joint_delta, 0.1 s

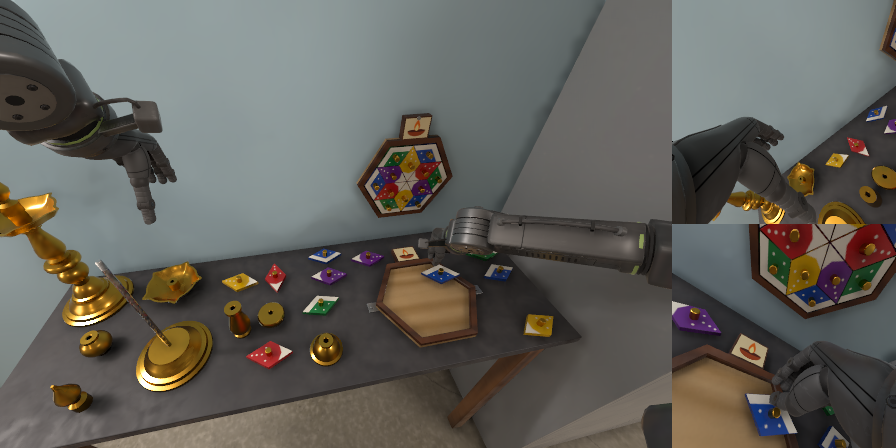R joints 101 71 -120 112 46 -57 79, 522 -362 62, 0 0 -100, 94 -35 0, 9, tips 13 28 105, 20 49 107, 5 51 105, -8 34 54, -18 33 49. L joints 140 44 -115 113 93 -71 66, 502 141 342, 0 0 -100, -100 1 0, 81, tips 13 10 103, 18 -89 104, 3 -90 105, -11 -90 102, -24 -88 86. Torso joints 622. Base. Camera 142 -25 552, 74 -18 -65, -23 -97 0

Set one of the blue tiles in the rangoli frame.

R533565504517559555330513t500493500i500508499m500505500r500500500l500500501 L500497501498501499501500 B500500500
